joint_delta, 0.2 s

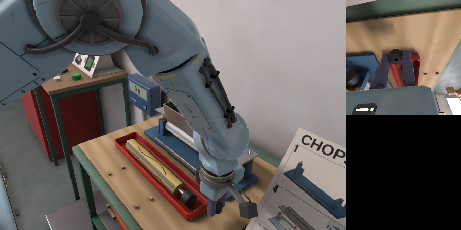R joints 43 52 25 102 -47 40 -101, 533 -225 69, 0 0 -100, -99 -11 0, 25. Torso joints 580. Base. Camera 213 -495 533, 53 69 -49, 79 -61 1

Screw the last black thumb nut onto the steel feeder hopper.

R472478508444536579527475
